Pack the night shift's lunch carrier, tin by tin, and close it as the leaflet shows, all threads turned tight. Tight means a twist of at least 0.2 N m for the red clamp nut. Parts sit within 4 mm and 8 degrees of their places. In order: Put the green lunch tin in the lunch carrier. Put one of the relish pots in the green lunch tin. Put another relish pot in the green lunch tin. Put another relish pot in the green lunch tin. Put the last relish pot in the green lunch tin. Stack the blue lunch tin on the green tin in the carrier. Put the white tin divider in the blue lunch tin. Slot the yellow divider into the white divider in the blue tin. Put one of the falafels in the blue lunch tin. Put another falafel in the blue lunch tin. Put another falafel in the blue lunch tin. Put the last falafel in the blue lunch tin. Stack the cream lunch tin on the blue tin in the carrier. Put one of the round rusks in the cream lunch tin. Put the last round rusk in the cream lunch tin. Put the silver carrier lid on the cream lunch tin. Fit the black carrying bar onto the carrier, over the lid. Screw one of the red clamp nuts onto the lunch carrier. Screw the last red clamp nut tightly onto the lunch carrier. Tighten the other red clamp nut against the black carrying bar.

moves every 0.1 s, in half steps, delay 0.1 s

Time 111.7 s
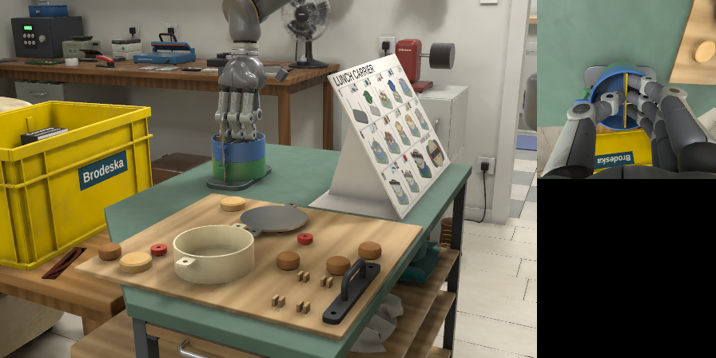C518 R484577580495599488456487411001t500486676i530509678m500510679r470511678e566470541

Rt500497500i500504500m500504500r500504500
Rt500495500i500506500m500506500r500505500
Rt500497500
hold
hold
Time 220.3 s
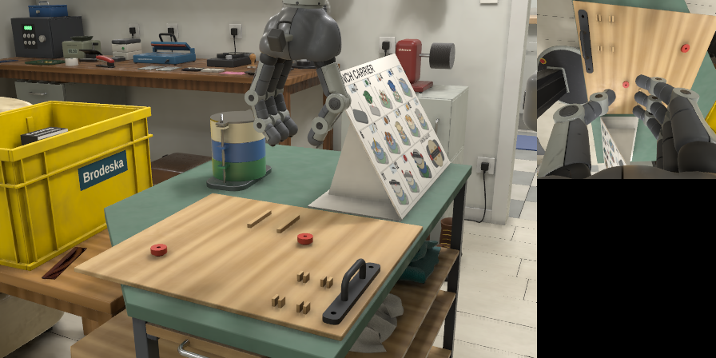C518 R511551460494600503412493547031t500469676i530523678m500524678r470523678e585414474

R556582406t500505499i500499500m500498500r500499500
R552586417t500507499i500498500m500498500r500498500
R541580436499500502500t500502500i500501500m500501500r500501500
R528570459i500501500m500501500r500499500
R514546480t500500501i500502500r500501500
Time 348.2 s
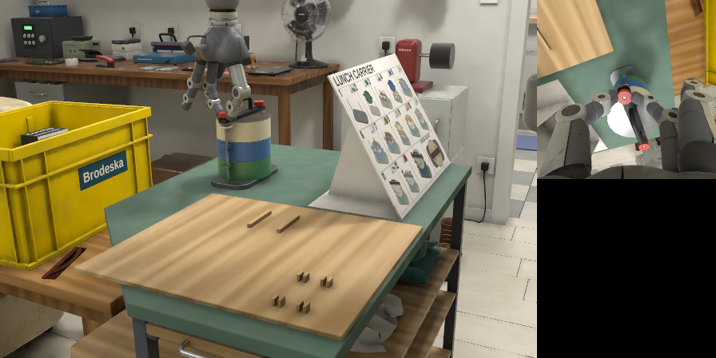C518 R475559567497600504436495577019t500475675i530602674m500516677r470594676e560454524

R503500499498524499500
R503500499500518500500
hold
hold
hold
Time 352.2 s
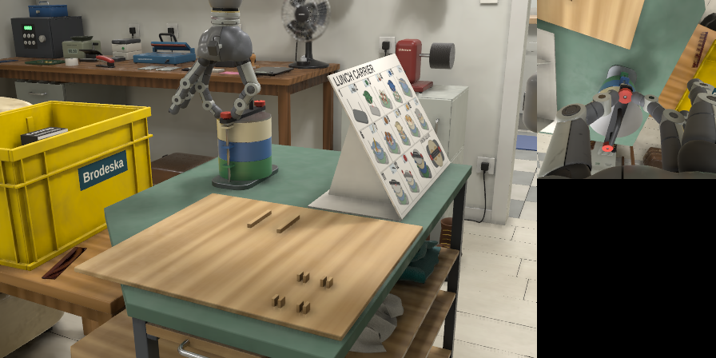C518 R475559567496600501404496526019t500475674i530603672m500517677r470608670e563455529

hold
R502500501500504500500
R503500499500514500500i500496501r500499500
R503502499500522500500
R503502499500516500500
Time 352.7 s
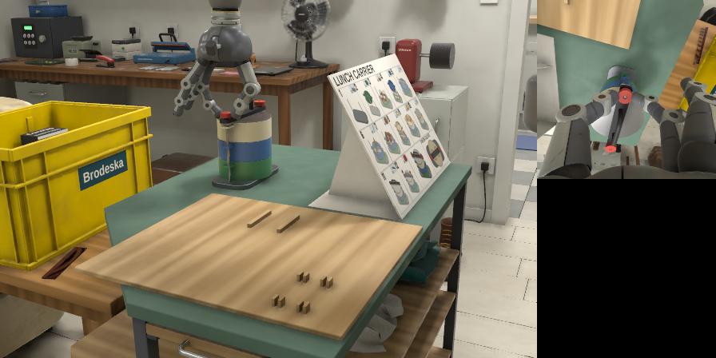C518 R476559567496600502406495534019t500475674i530595676m500518677r470603673e563455528

Rm500470485r500497501
Rr500496502
Rr500495502
R502500501500504500500r500495502
R502500501500514500500
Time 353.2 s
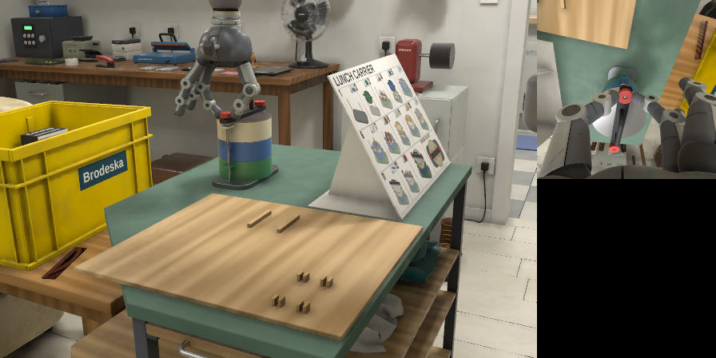C518 R476559567496600502407495536019t500475675i530594676m500518677r470597675e563454528

R503500499500522500500
R503500499500518500500
hold
hold
hold
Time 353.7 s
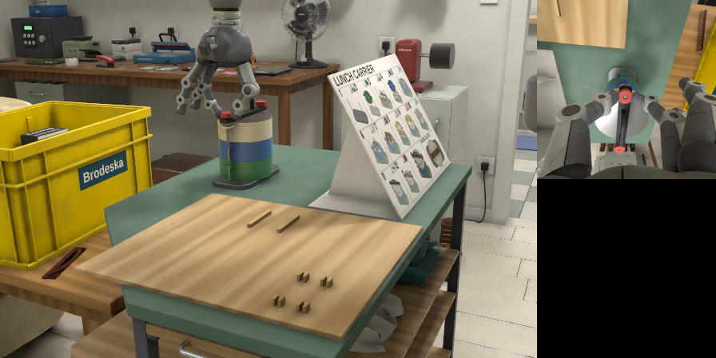C518 R476559567496600502411495545019t500475675i530594676m500518677r470596676e563454527

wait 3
Rt500509497m500484494
R501498498t500499500m500499500
R501492498t500498500m500501500
R503484499t500499500
R510464495t500499500m500500499
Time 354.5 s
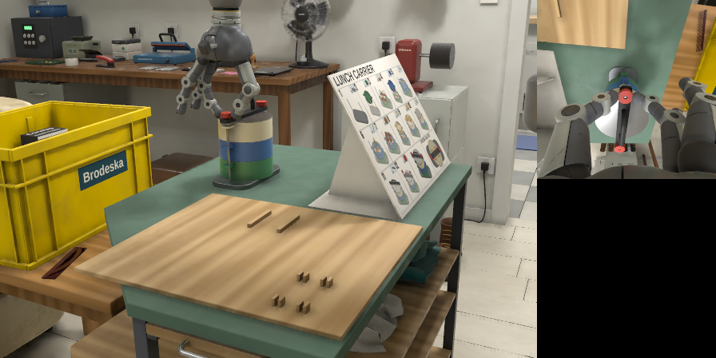C518 R476558566496600502411495546024t500473675i530594676m500520678r470596676e563453527

R522442487t500497500i500502499m500503500r500502499
R541424475t500488501i500514493m500515501r500514493
R556416465t500479501i500517491m500523501r500517491
R557420466t500481501i500521488m500522501r500516490
R546432472t500488500i500514490m500514500r500514490
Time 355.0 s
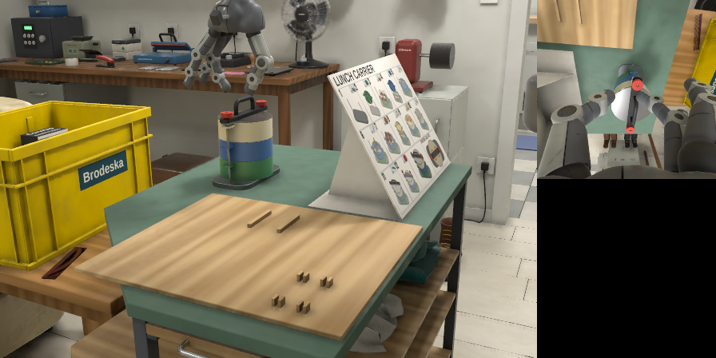C518 R486540560495600503412494546051t500461676i530607669m500535678r470609669e575435520

R525458484t500494500i500512491r500512490
R509480493i500509493r500510492
R501494498
hold
hold
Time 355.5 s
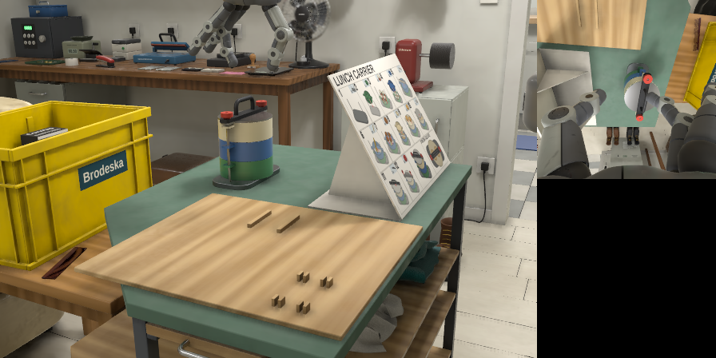C518 R491532557496600502412495546069t500453676i530625657m500545678r470624657e579430517

hold
hold
hold
hold
hold
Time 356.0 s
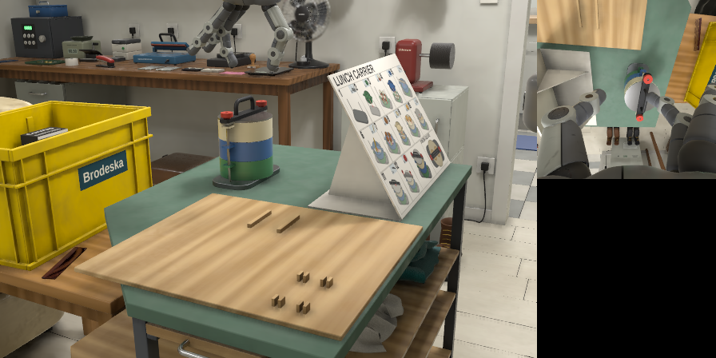C518 R491532557496600502412495546069t500452676i530624657m500545678r470624657e579431517

hold
hold
hold
hold
hold
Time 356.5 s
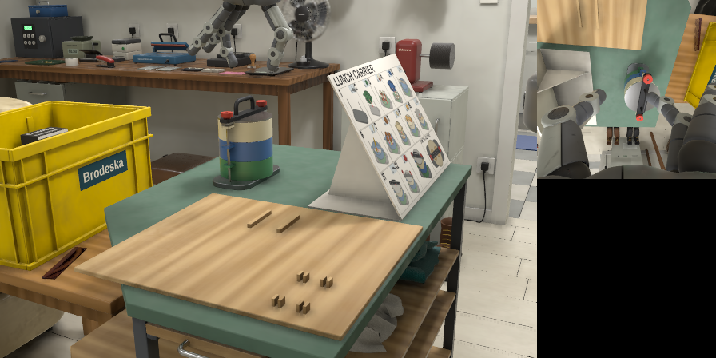C518 R491532557496600502412495546069t500452676i530624657m500545678r470624657e579431517

done
